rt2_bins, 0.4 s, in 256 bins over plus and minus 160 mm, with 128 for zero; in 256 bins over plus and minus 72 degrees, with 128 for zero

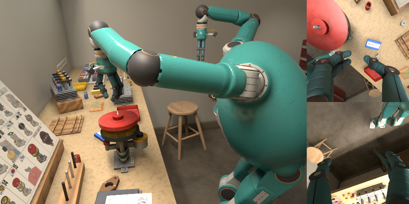R 248 -401 1081, 0 0 -100, 0 100 0, 126, tips 0 -75 146, 12 74 147, -12 74 147. L 530 231 1064, -3 -1 -100, 93 -36 -2, 29, tips 0 23 145, 12 -23 146, -12 -24 146. Base. Camera 125 1020 1374, 27 -89 -37, -96 -26 -6

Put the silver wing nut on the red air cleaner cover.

0 128 128 128 128 128 128 0 128 128 128 128 128 128 128 128 128 170 65 89 128 128 128 189 128 128 128 128 128 128 128 128 128 128 128 128
